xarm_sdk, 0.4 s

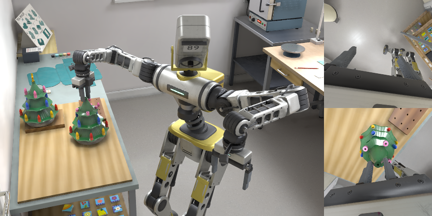R 276 -435 1040, 0 0 -100, -97 -22 0, 28. L 359 435 1105, 0 0 -100, 0 -100 0, 110. Base. Camera 1221 917 1942, -64 -58 -51, -67 74 0
right.set_servo_cartesian([276.3, -434.6, 1040.4, -179.9, 0.1, -77.1])
right.set_gripper_position(219)
left.set_servo_cartesian([358.9, 434.9, 1105.4, 180.0, 0.0, 0.0])
left.set_gripper_position(850)
base.move(0.0, 0.0, 0.0)

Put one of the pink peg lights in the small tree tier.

right.set_servo_cartesian([260.4, -459.8, 1066.5, -179.9, 0.1, -79.1])
